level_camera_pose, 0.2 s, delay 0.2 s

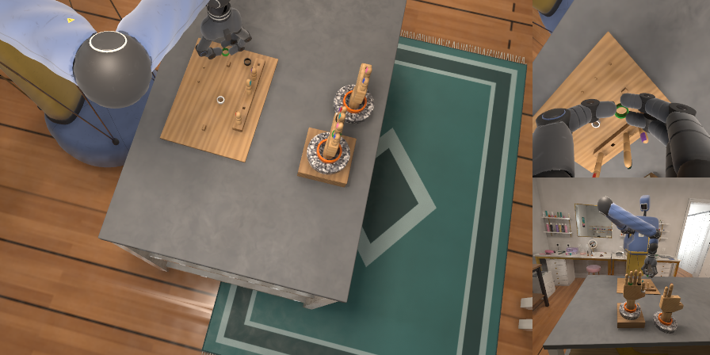R -103 1232 758, 0 100 0, 90 0 44, 9, tips 0 -19 158, 15 8 159, -15 18 160. Base. Camera 2147, 1 96 29, 100 -1 0
R474808439500600500590500544009t500500500i500500500m500500500 B500500500

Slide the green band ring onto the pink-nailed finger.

R500793431500600500593500536000t500503499i500501500m500496498
